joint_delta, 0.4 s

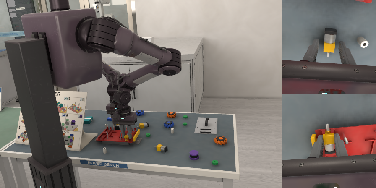R joints 63 15 -112 98 -64 -30 144, 289 -17 853, 0 0 -100, -47 88 0, 23. L joints 74 33 -126 90 -45 -13 -1, 399 179 824, 0 0 -100, -54 84 0, 44. Torso joints 886. Base. Camera -490 -967 1482, 65 69 -32, 70 -71 -9

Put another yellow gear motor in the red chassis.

R499500500499501501500515 L500500501500499501500456 B500500500
